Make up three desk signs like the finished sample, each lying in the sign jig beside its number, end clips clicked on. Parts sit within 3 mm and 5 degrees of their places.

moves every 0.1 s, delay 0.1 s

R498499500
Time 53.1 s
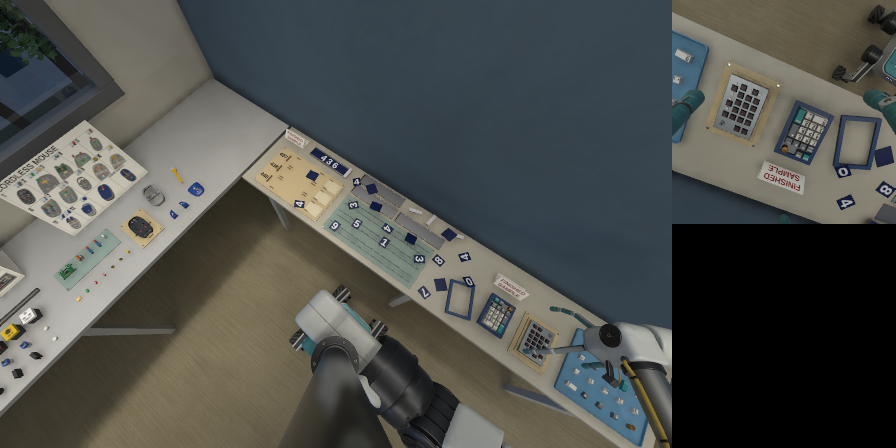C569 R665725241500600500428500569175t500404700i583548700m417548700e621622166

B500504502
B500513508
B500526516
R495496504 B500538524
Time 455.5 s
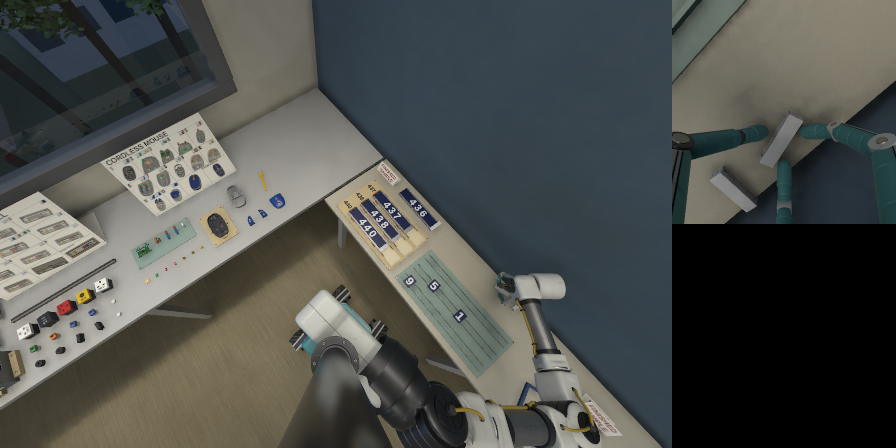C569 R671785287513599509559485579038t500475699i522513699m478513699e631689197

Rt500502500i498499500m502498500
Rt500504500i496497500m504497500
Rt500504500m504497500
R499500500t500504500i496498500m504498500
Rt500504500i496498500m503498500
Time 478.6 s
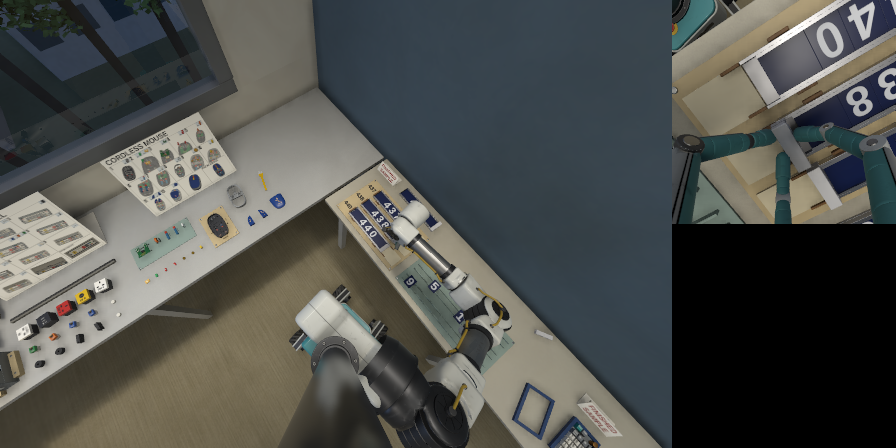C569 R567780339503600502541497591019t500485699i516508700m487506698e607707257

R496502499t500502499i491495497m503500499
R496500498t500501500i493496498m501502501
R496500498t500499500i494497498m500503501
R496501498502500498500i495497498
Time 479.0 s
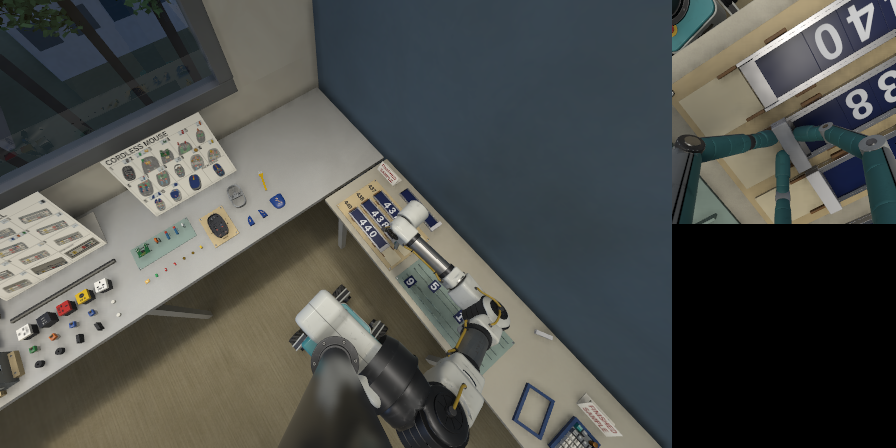C569 R566781340503600502541497591017t500486698i516508700m488506698e606707257

R496503498503500496500t500499500i497497499m500502500
R496503500504500495500m501502500
R497502501503500496500t500503500i493494498m505499499
R497501502t500505499i491493497m507498498
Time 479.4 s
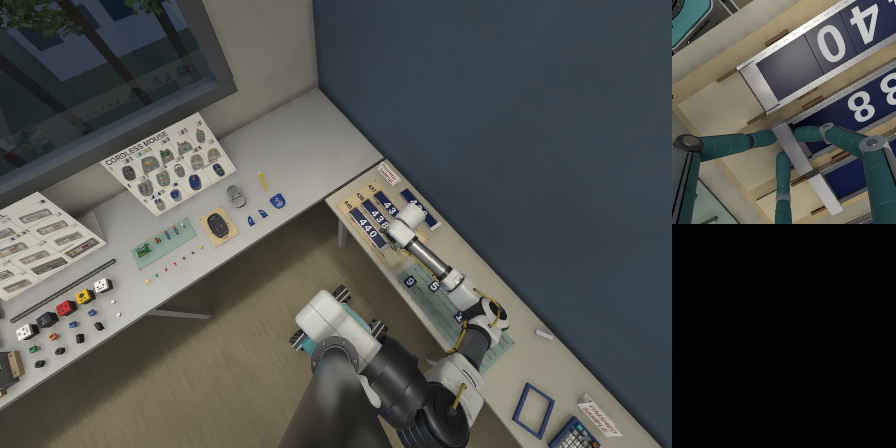C569 R565782339506600505541493591019t500485698i516509700m487507699e606708256

R498501502t500503499i493495497m505498498
Rt500500499i497499499m500501500
Rt500498500i500501500m498502501
Rt500497501i501501501m497503501
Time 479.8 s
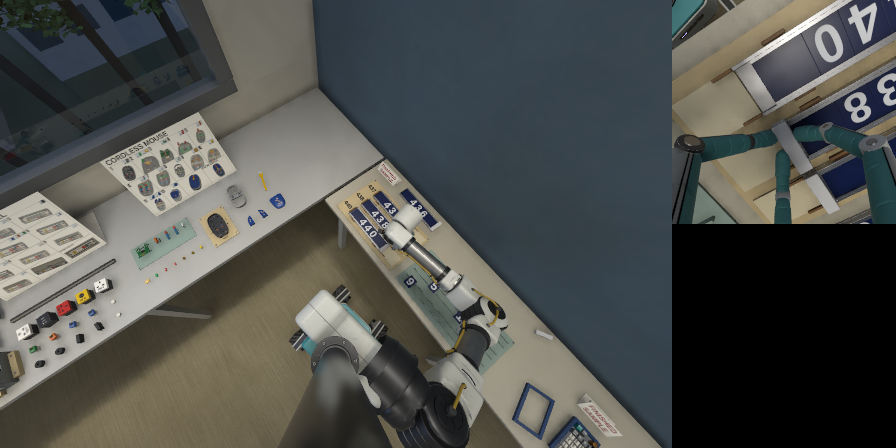C569 R565782340508599506541491591017t500486698i516508700m488505698e606709257

Rt500497500i502501500m497503500
Rt500496501i503502500m497503500
Rt500495501
Rt500495501i503501500
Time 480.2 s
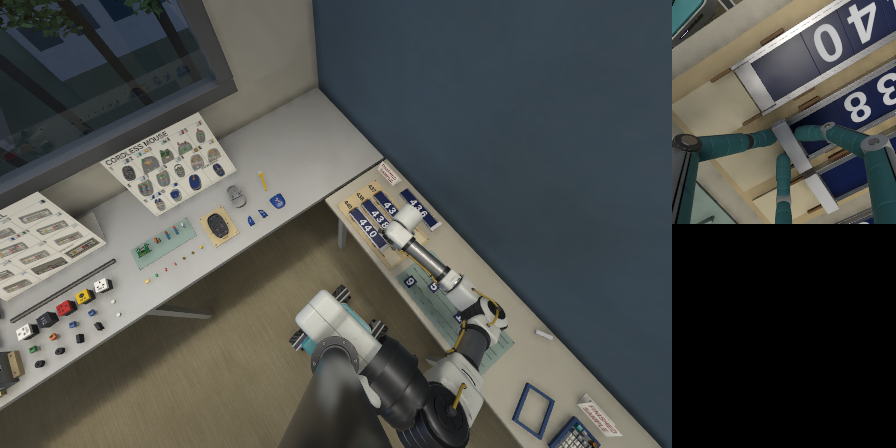C569 R565782340508599506541491591022t500485698i518509700m485508698e606709257

Rt500494501i502501500
R499497500498500502500
R499492500496499504500t500493502
R500488504495499506500
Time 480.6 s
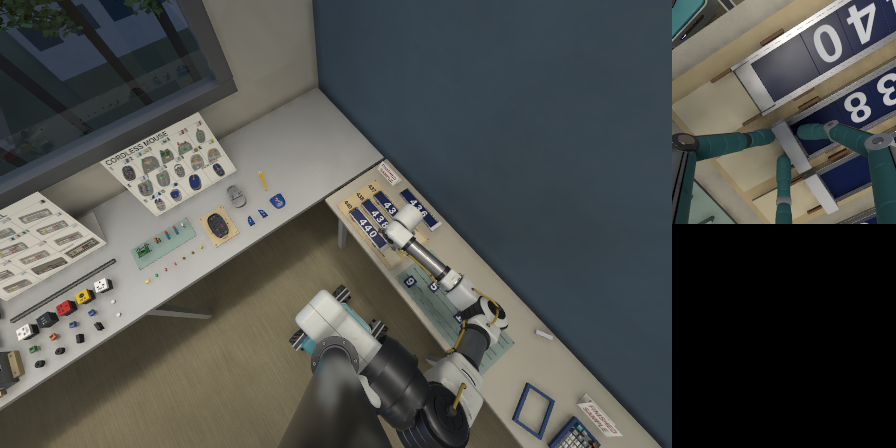C569 R565782340507600505541492591028t500481698i520511700m484509699e606709257

R500486508495499506500t500500501i499500500m499500500
R499490512496500505500m498501501
R498496514t500501500i498500500
R497503512i499500500
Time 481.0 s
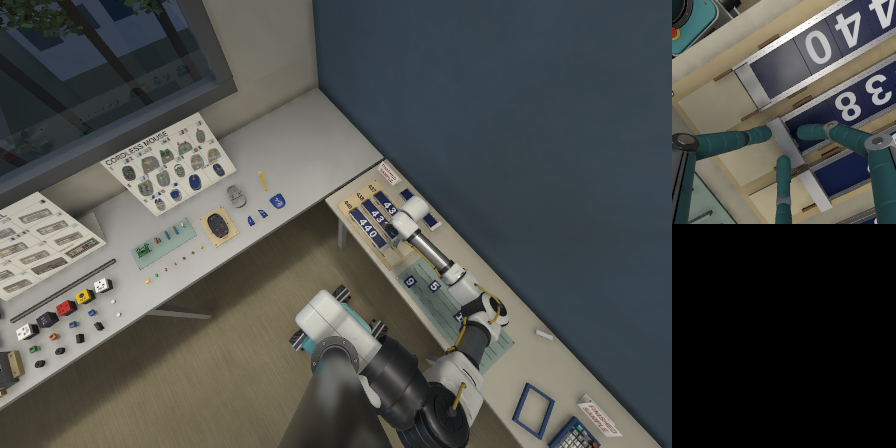C569 R565779342501600500540499592030t500479700i520511700m482510699e606706260

R498508507
R499511502
R499512500m499501500
R499515500
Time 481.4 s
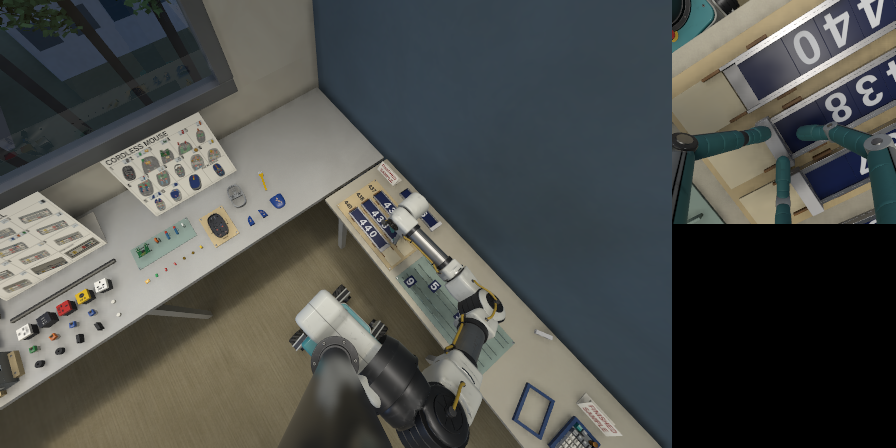C569 R565780345501600500540500592030t500478699i519511699m482509699e604706263

R499516500m499502501
R499516500t500503500i495498499m503499500
Rt500509498i488493496m511495498
Rt500516496i480488492m519490494
